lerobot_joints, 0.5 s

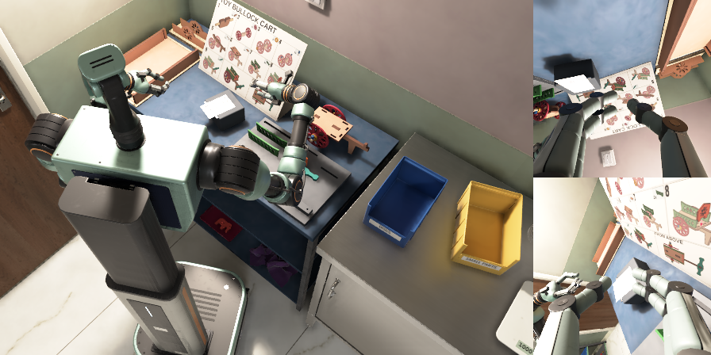R joints 22 18 90 72 -75 91, 623 -164 197, 45 78 -43, 29 -58 -76, 28, tips 0 -23 146, 12 22 147, -12 22 147. L joints 9 13 117 37 -74 -132, 582 182 193, 68 -44 -58, 68 67 29, 13, tips 0 16 146, 12 -14 147, -12 -15 147. Torso joints 749. Base. Camera -515 -432 1367, 55 11 -83, 21 -98 0
{"right_j1.pos": 22.1, "right_j2.pos": 18.1, "right_j3.pos": 90.0, "right_j4.pos": 72.1, "right_j5.pos": -75.3, "right_j6.pos": 91.1, "right_grip.pos": 22, "right_thumb_x.pos": 0.0, "right_thumb_y.pos": -23.3, "right_thumb_z.pos": 145.6, "right_index_x.pos": 11.5, "right_index_y.pos": 21.6, "right_index_z.pos": 146.6, "right_middle_x.pos": -11.5, "right_middle_y.pos": 21.5, "right_middle_z.pos": 146.9, "left_j1.pos": 8.5, "left_j2.pos": 13.3, "left_j3.pos": 117.3, "left_j4.pos": 37.2, "left_j5.pos": -74.4, "left_j6.pos": -132.3, "left_grip.pos": 10, "left_thumb_x.pos": 0.0, "left_thumb_y.pos": 15.6, "left_thumb_z.pos": 145.6, "left_index_x.pos": 11.5, "left_index_y.pos": -14.3, "left_index_z.pos": 146.7, "left_middle_x.pos": -11.5, "left_middle_y.pos": -14.5, "left_middle_z.pos": 146.5, "t1.pos": 748.7, "forward.pos": 0.0, "left.pos": 0.0, "turn_left.pos": 0.0}

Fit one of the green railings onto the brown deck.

{"right_j1.pos": 24.0, "right_j2.pos": 20.7, "right_j3.pos": 89.9, "right_j4.pos": 67.0, "right_j5.pos": -88.1, "right_j6.pos": 76.6, "right_grip.pos": 22, "right_thumb_x.pos": 0.0, "right_thumb_y.pos": -23.5, "right_thumb_z.pos": 145.6, "right_index_x.pos": 11.5, "right_index_y.pos": 21.7, "right_index_z.pos": 146.5, "right_middle_x.pos": -11.5, "right_middle_y.pos": 21.7, "right_middle_z.pos": 146.9, "left_j1.pos": 8.5, "left_j2.pos": 13.3, "left_j3.pos": 117.3, "left_j4.pos": 37.2, "left_j5.pos": -74.4, "left_j6.pos": -132.3, "left_grip.pos": 11, "left_thumb_x.pos": 0.0, "left_thumb_y.pos": 15.8, "left_thumb_z.pos": 145.7, "left_index_x.pos": 11.5, "left_index_y.pos": -14.3, "left_index_z.pos": 146.9, "left_middle_x.pos": -11.5, "left_middle_y.pos": -14.3, "left_middle_z.pos": 146.3, "t1.pos": 748.7, "forward.pos": 0.1, "left.pos": 0.1, "turn_left.pos": 0.0}
